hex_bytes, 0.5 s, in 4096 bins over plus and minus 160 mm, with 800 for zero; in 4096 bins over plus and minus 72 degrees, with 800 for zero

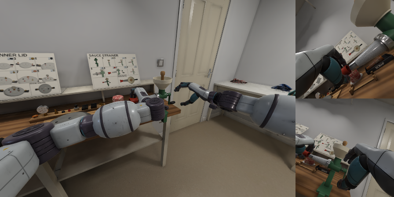R 211 239 595, -55 62 56, -29 -77 57, 76, tips 21 9 153, 30 106 155, 6 106 155. L -85 269 605, -49 62 61, 26 77 -58, 31, tips 22 -31 154, 30 -81 154, 6 -84 155. Base. Head -4 23. Camera 1265, 0 39 92, 100 0 0

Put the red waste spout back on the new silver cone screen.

8008008008008008005BA80080080080080080080080080087F8207D8800800800DC8800800800800800800800800800800800800800800
